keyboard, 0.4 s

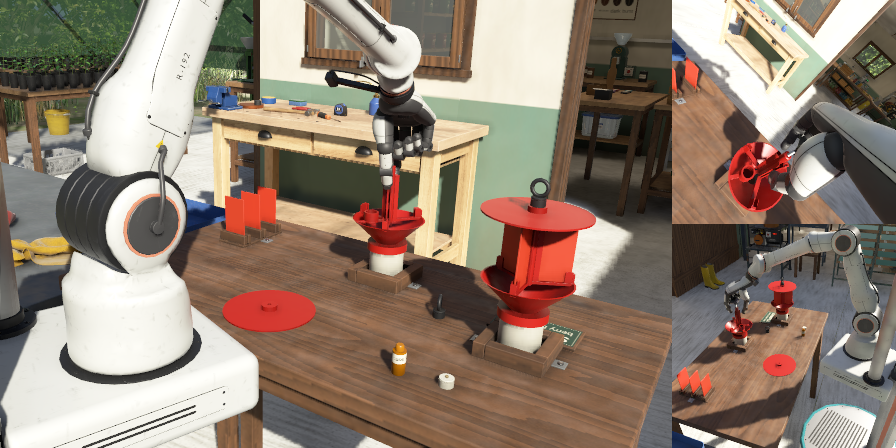R 124 301 1265, 2 100 4, 31 -5 95, 28, tips 21 32 176, 22 101 178, 9 62 105, -14 57 93, -30 55 84. Base. Camera 1392, 1 31 95, 100 -4 0

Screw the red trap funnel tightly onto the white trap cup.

> w1 q25 x1
